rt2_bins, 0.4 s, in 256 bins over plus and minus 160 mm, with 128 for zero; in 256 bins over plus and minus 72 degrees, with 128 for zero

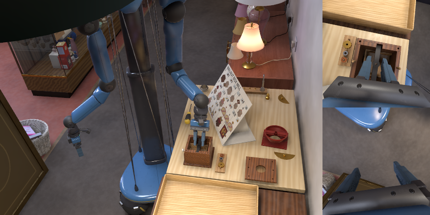R 131 -449 726, 0 0 -100, 98 22 0, 94. L 423 249 905, 44 -18 -88, -36 -93 1, 29. Base. Camera 1626 31 2111, -79 3 -61, 12 99 -10

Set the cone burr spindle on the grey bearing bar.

0 128 128 128 128 128 128 0 145 134 141 128 127 126 185 128 128 128
